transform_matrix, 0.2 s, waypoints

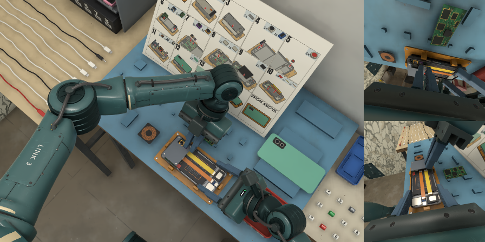R 430 75 42, 1 84 -55, 100 0 2, 64. L 458 164 53, -50 0 -87, -1 -100 0, 8. Base. Camera 260 39 861, 27 21 -94, 63 -78 1
right matrix: -0.011 1.000 0.012 0.430 0.546 -0.004 0.838 0.075 0.838 0.015 -0.546 0.042; gripper: 0.064
left matrix: 0.867 -0.005 -0.498 0.458 -0.006 -1.000 -0.001 0.164 -0.498 0.004 -0.867 0.053; gripper: 0.008
base: 0.000 0.000 0.000

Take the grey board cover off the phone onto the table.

right matrix: 0.004 1.000 0.003 0.429 0.572 -0.004 0.821 0.073 0.821 -0.002 -0.572 0.029
left matrix: 0.866 -0.005 -0.500 0.458 -0.006 -1.000 -0.001 0.173 -0.500 0.003 -0.866 0.052; gripper: 0.006
